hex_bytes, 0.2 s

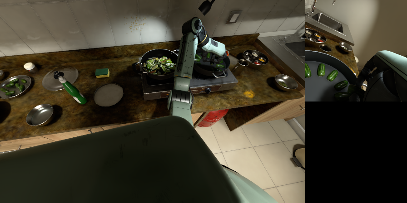R 357 476 576, 25 97 5, 94 -23 -25, 9, tips 23 35 130, 24 74 130, 9 54 76, -13 52 67. Base. Head 76 58. Camera 1526, 0 85 53, 100 0 0

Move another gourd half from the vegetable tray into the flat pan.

7F777799F8A27377C5FFF7FF81A7E68007F37F0800800800800800800800800800800800
